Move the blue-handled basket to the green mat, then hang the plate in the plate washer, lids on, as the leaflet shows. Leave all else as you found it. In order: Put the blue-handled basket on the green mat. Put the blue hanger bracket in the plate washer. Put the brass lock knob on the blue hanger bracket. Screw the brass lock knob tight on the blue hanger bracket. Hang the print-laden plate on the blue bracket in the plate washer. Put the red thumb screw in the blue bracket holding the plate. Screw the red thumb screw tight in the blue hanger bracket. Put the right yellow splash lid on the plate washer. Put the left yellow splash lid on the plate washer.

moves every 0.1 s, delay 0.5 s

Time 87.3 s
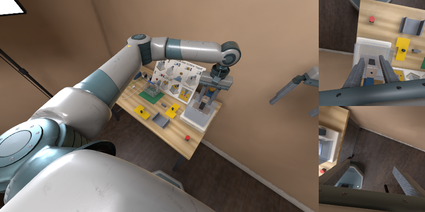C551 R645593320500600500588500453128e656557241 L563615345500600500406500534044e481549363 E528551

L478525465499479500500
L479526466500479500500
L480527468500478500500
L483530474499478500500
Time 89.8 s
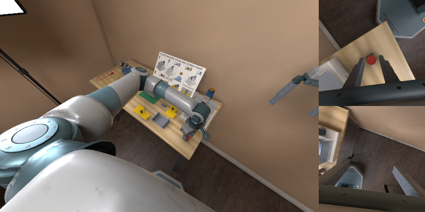C551 R645593320500600500588500453128e656557241 L546663315500600500412500453044e474583360 E528551

L498499500500500500490
L499499500500500500490
L499499499500500500490
hold
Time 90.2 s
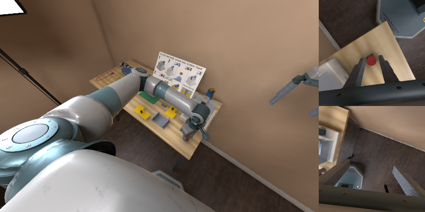C551 R645593320500600500588500453128e656557241 L546664315500600500412500453042e474584360 E528551

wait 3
L498494500
L498488500
L498477500500497500500
L499469499500493500500
L499464500500487499500
L499464500500482500500
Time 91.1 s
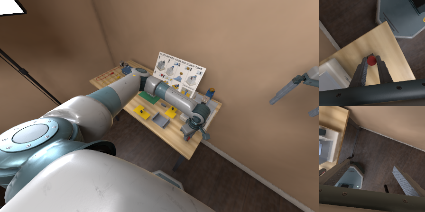C551 R645593320500600500588500453128e656557241 L546664315500600500412500453027e474584360 E528551

L500465501500479500500
L501466502500478500500
L502468504500478500500
L504470508500478500500
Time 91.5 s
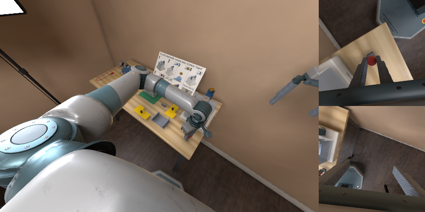C551 R645593320500600500588500453128e656557241 L545659315500600500413500451027e474581361 E528551

L505472512500478501500
L507473515500478500500
L510475517500479500500
L511476520500479500500
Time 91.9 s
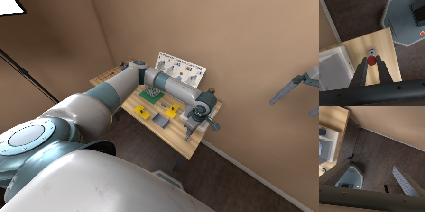C551 R645593320500600500588500453128e656557241 L546645315500600500428500431027e475575362 E528551

L512478521500479500500
L512478523501478500500
L513478523501478500500e505483501
L513478523501478500500
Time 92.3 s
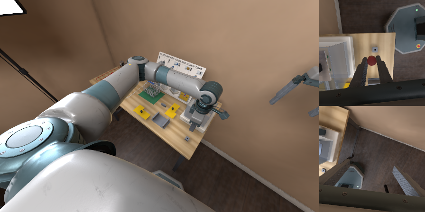C551 R645593320500600500588500453128e656557241 L548635319500600500449500414027e475570363 E528551

L513478523500478499500
L512479523500478499500
L512478524500478499500
L513478524501479500500
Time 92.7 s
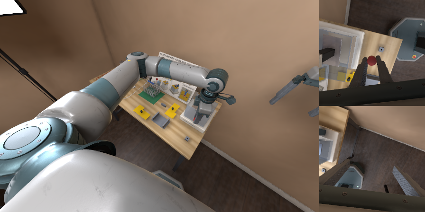C551 R645593320500600500588500453128e656557241 L552627327500600500474500404027e476566363 E528551

L513478523501479500500
L513478523501478500500
L513478523500478499500
L512479523500478499500
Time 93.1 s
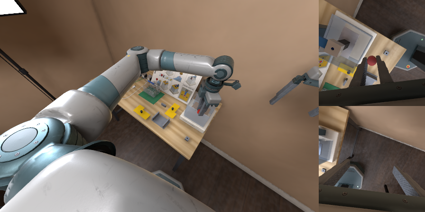C551 R645593320500600500588500453128e656557241 L557621334500600500497500400027e478560364 E528551

L512479524500478499500
L512479523501478500500
L512483521501479500500
L510490517501479500500
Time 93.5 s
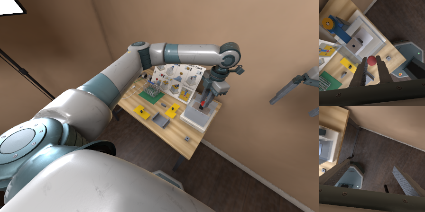C551 R645593320500600500588500453128e656557241 L563612344500600500527500404027e480555363 E528551

L506502512501482500500
L502513505500485499500
L499518501
L498516500500496499500
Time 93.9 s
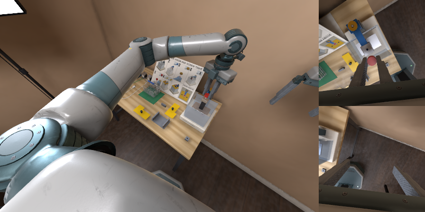C551 R645593320500600500588500453128e656557241 L567606351500600500550500413027e484551362 E528551

L498510500
hold
hold
hold
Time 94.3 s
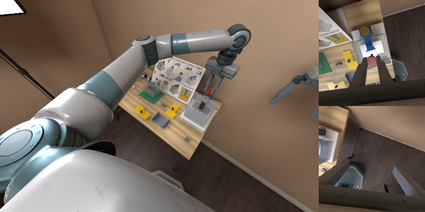C551 R645593320500600500588500453128e656557241 L570604357500600500570500429027e486550361 E528551

hold
L499500499
L499501498e504499499
L499503498e504500499
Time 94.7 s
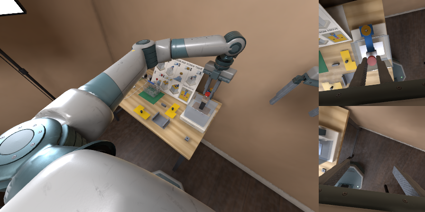C551 R645593320500600500588500453128e656557241 L570609357500600500573500432027e486553361 E528551

L499504499e503502499
L498506499500500500500e503505499
L498507499e503505499
L498508499e503506499
L498507500e502505500
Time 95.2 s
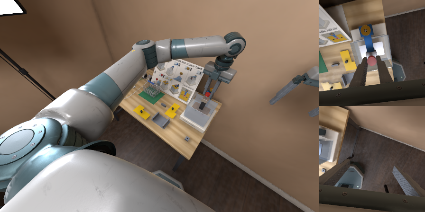C551 R645593320500600500588500453128e656557241 L570610357500600500573500432027e486554361 E528551

L498505500
hold
hold
hold
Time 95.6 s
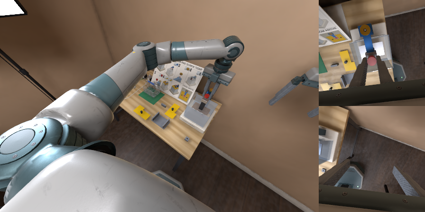C551 R645594320500600500588500453128e656558241 L570613357500600500573500432027e486555361 E528551

hold
L499501499500522500500
L499501499500543500500
L499501499500559500500
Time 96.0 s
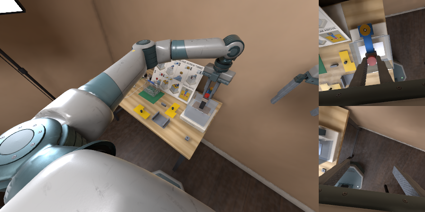C551 R645592320500600500588500453128e656557242 L570612357500600500573500432027e486554362 E528551

L499501499500563500500
L499501499500564500500e503499499
L499502499500564500500
L499501499500564500500
L499501499500564500500
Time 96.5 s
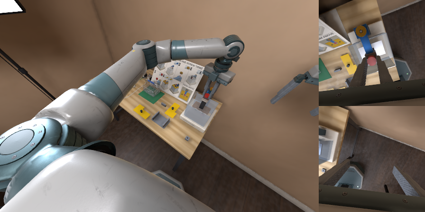C551 R645592320500600500588500453128e656557242 L571612357500600500563500422027e486554362 E528551

L499501499500564500500e500498500
L499501499500564500500
L499502498500565500500
L499502498500565500500
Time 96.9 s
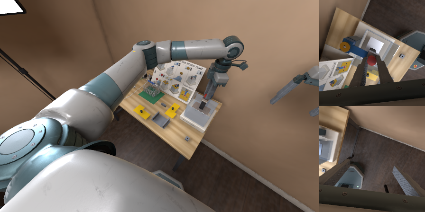C551 R645593320500600500588500453128e656557241 L571613357500600500483500401027e486555361 E528551

L498501498500564500500
L498501498500564500500e500499500
L498501498500564500500
L498502498500564500500
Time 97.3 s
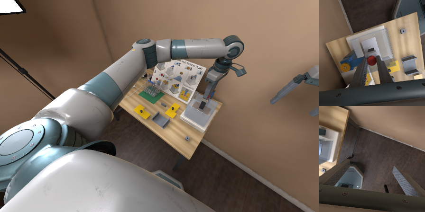C551 R645592320500600500588500453128e656557242 L571612357500600500418500442027e486552362 E528551

L498502498500564500500
L498502498500565500500e502500500
L498502498500565500500
L498501498500561500500
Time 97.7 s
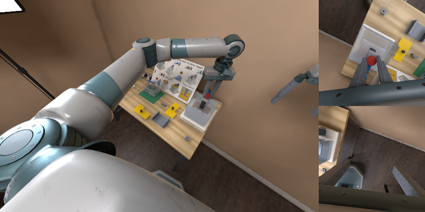C551 R645591320500600500588500453128e656556242 L571611357500600500401500517027e486552361 E528551

L498501499500542500500
L498501499500522500500
hold
hold
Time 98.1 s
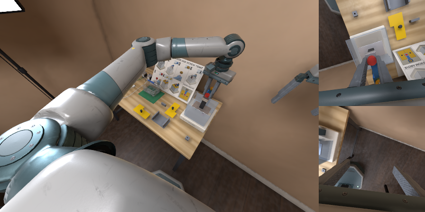C551 R645591320500600500588500453128e656556242 L571611357500600500442500581027e486551362 E528551

hold
L498501499500500500514
L498501499500500500512
L498501499
